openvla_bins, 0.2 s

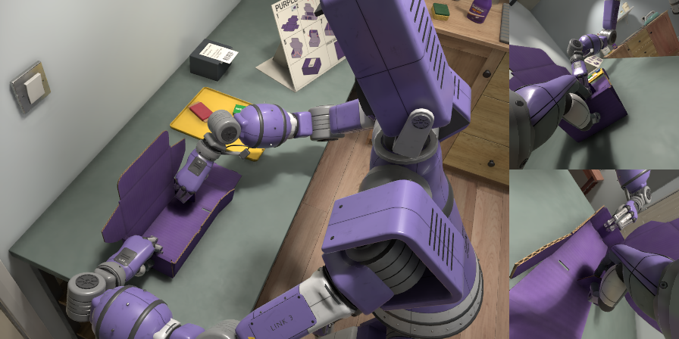R -183 67 1207, -39 49 78, -43 66 -62, 0, tips 17 35 106, 20 49 107, 6 49 67, -10 43 56. L -239 211 1056, 10 30 95, -42 88 -23, 4, tips 16 -41 121, 23 -60 125, 5 -60 125, -10 -43 57. Base. Camera 994, 8 -66 -75

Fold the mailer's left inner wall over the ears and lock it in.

128 128 128 128 128 128 1 128 128 128 128 128 128 128 128 128 128 128 128 128 128 129 115 122 131 0 128 128 128 128 128 128 128 128 128 128 128 128 128 128 128
